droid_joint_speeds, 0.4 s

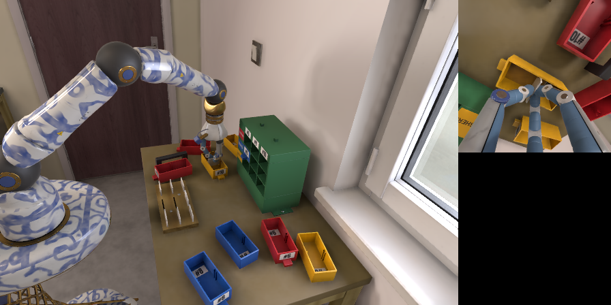R joints -6 46 21 77 -16 59 -68, 587 183 49, 0 2 -100, -13 99 2, 0, tips 0 -10 146, 5 4 146, -5 4 145. Torso joints 514. Base. Camera 347 -651 619, 28 80 -53, 95 -31 4

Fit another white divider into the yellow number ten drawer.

[0.23, 0.05, 0.15, 0.08, 0.18, -0.15, -0.23, 0.97, 0.000, 0.000, 0.000, 0.000, 0.000, 0.000, 0.000, 0.000, 0.000, 0.000, 0.000, 0.000, 0.000]
